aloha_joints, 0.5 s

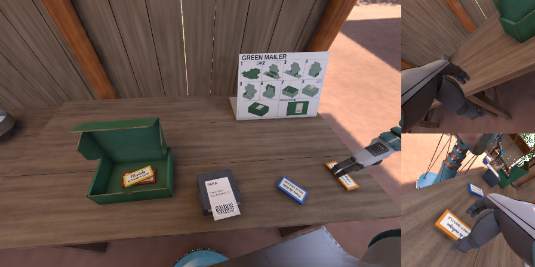R joints 55 89 -84 59 141 -82 -135, 267 -599 823, 0 0 -100, 3 100 0, 73, tips 15 3 125, 21 91 126, 4 92 125. L joints 51 125 -102 139 -35 -21 123, 252 468 881, 14 2 -99, -98 -14 -14, 73, tips 15 -3 125, 21 -91 125, 4 -91 125. Torso joints 283. Base. Head -15 49. Camera 152 -20 1334, 63 -17 -76, -26 -97 0
[0.888, 2.190, -1.772, 2.417, -0.615, -0.373, 2.154, 0.76, 0.015, -0.003, 0.125, 0.021, -0.091, 0.125, 0.004, -0.091, 0.125, 0.953, 1.548, -1.473, 1.029, 2.468, -1.426, -2.363, 0.76, 0.015, 0.003, 0.125, 0.021, 0.091, 0.126, 0.004, 0.092, 0.125, 0.283, 0.000, 0.000, 0.000, -0.265, 0.860]

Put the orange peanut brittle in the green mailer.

[0.887, 2.190, -1.771, 2.418, -0.614, -0.374, 2.153, 0.77, 0.016, -0.002, 0.124, 0.021, -0.091, 0.125, 0.004, -0.091, 0.125, 0.901, 1.480, -1.498, 0.950, 2.512, -1.393, -2.426, 0.76, 0.015, 0.003, 0.125, 0.021, 0.091, 0.126, 0.004, 0.092, 0.125, 0.283, 0.000, 0.000, 0.000, -0.262, 0.859]
